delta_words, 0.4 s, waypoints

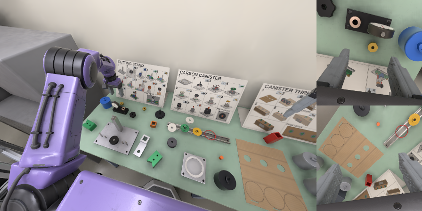R 393 232 132, 0 100 -1, -58 0 81, 94. L -287 503 541, -1 100 -1, -97 -1 26, 64. Base. Camera 648, 0 76 65, 100 0 0

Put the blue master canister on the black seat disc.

R left 2 up 2 near 5 tipaway 0 L left 89 down 5 away 9 tipaway 1 ccw 27 B500500500
